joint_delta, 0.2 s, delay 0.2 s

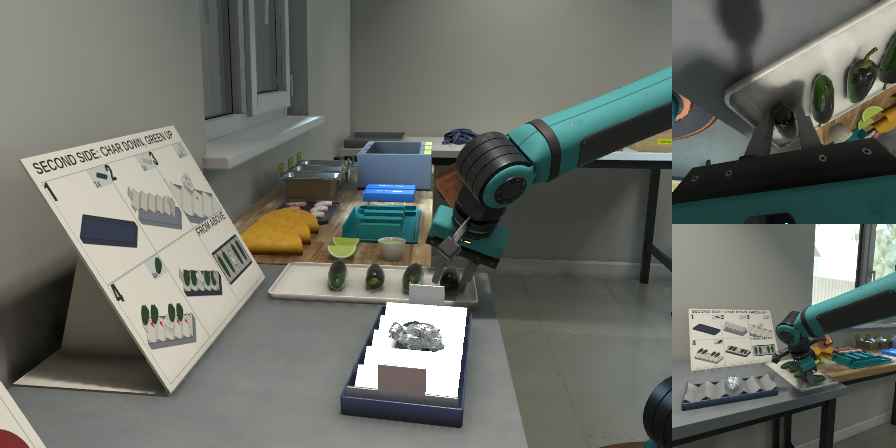R joints -10 -18 127 -32 70 132, 479 -41 27, 14 -49 -86, 91 -28 30, 31. Camera 699 957 359, -4 -97 -23, -100 4 -1

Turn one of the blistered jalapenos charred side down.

R610483470705473315499
